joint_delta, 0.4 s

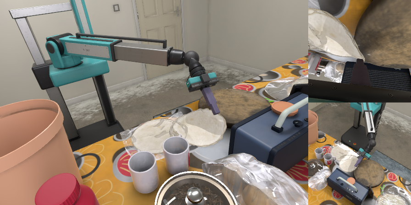R joints -39 84 273 -45 -55 -114, 867 457 810, 75 -13 -64, 17 98 0, 0. Torso joints 552. Camera 1330 -21 1246, -79 35 -50, 47 87 -12

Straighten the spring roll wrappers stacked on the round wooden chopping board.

R500496501499503503501
